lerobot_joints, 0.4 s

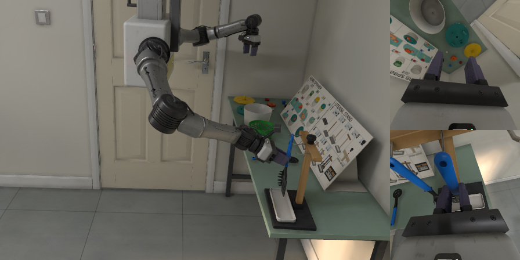R joints 54 72 -81 105 -4 -31 -91, 577 -424 227, 90 4 -44, 5 -100 1, 18. L joints 53 68 -33 97 -101 114 -119, 472 501 393, -1 1 -100, -66 75 1, 48. Torso joints 437. Base. Camera 317 -1765 932, -5 91 -42, 99 8 6
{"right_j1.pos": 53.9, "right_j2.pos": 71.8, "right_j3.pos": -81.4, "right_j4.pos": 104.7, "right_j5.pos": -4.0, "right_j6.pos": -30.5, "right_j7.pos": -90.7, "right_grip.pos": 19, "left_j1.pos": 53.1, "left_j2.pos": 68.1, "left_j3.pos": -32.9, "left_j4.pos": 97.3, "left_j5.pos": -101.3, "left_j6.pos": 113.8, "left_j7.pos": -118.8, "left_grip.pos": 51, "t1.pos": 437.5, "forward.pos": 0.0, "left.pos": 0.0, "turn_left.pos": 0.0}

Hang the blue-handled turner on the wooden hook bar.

{"right_j1.pos": 54.8, "right_j2.pos": 69.9, "right_j3.pos": -81.7, "right_j4.pos": 102.0, "right_j5.pos": -2.8, "right_j6.pos": -29.7, "right_j7.pos": -91.9, "right_grip.pos": 0, "left_j1.pos": 53.1, "left_j2.pos": 68.1, "left_j3.pos": -32.9, "left_j4.pos": 97.3, "left_j5.pos": -101.3, "left_j6.pos": 113.8, "left_j7.pos": -118.8, "left_grip.pos": 51, "t1.pos": 437.5, "forward.pos": 0.1, "left.pos": 0.0, "turn_left.pos": 0.0}
